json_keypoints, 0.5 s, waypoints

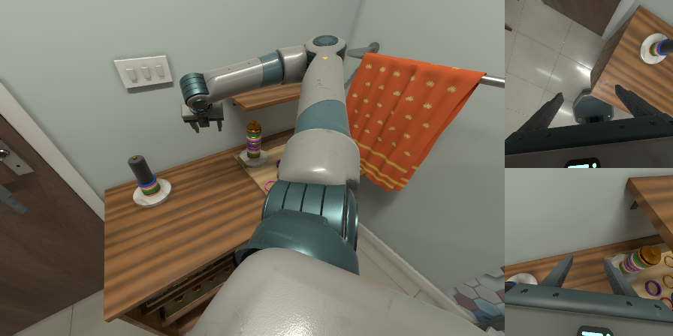R 510 -610 238, 35 -53 -77, -84 -54 -1, 77. L 601 -27 306, 0 0 -100, 0 -100 0, 128. Base. Head -66 41. Camera 88 -80 604, 30 -69 -66, -92 -40 0
{"right": {"points": [467.6, -546.2, 330.9, 550.3, -583.9, 238.8, 468.9, -636.1, 237.9]}, "left": {"points": [601.5, -27.3, 425.8, 601.2, -101.1, 305.7, 601.2, 46.9, 305.9]}, "base": [0.0, 0.0, 0.000], "head": [-1.160, 0.718]}

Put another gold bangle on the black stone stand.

{"right": {"points": [313.5, -622.1, 257.7, 386.6, -676.1, 165.7, 296.7, -711.6, 165.8]}, "left": {"points": [601.6, -27.0, 425.7, 601.3, -100.7, 305.5, 601.2, 47.3, 305.8]}}
